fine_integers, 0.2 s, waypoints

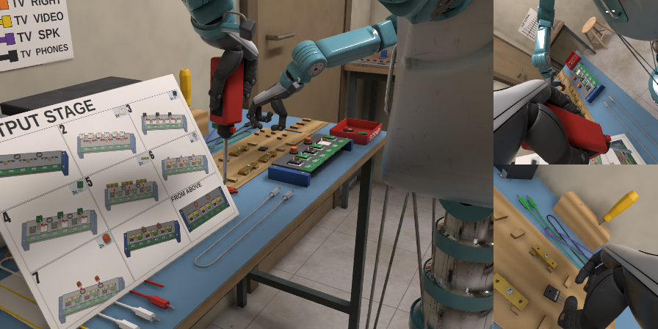R 550 -70 53, 1 -2 -100, 98 18 1, 13, tips 17 27 106, 17 67 108, 7 44 75. L 327 304 247, 17 3 -99, -18 98 0, 35, tips 2 -13 123, 22 -61 125, 3 -66 126. Base. Camera -214 893 453, 61 -70 -37, -76 -65 -1
54955,-6985,5324,19894,23984,-144,1346,1703,2675,10614,1743,6693,10824,654,4350,7452,32694,30378,24743,-2620,29587,231,3516,203,-1340,12273,2207,-6123,12474,295,-6589,12561,0,0,0

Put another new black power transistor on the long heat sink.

55199,-5978,2734,20965,23160,218,1334,1748,2752,10656,1740,6694,10819,655,4354,7421,32651,30313,24854,-2617,29580,230,1995,720,-3854,11860,2107,-4924,12002,317,-5668,12234,-5,-3,1
